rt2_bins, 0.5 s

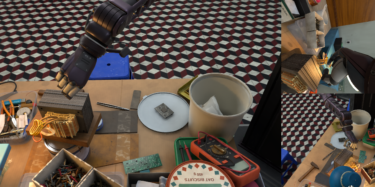R 552 -415 282, 37 -49 -79, 80 60 0, 6, tips 14 24 90, 15 50 91, 5 37 62, -9 34 55, -18 33 50. Camera 750 46 740, -49 -51 -71, -70 71 -2

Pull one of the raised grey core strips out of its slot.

0 138 119 109 128 128 125 243 128 130 129 128 130 129 128 128 128 128 128 128 128 128 129
